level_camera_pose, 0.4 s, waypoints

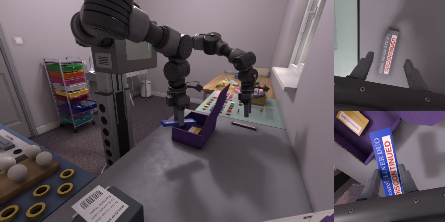R 55 292 594, 8 99 9, 37 5 -93, 37. L 462 349 817, 16 98 -12, -58 0 -81, 62. Base. Camera 1197, 1 39 92, 100 -2 0
R514573399508599509537505407037 L615587454516598488442500419062 B500500500

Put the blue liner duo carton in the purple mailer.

R533577425511598517582501443031
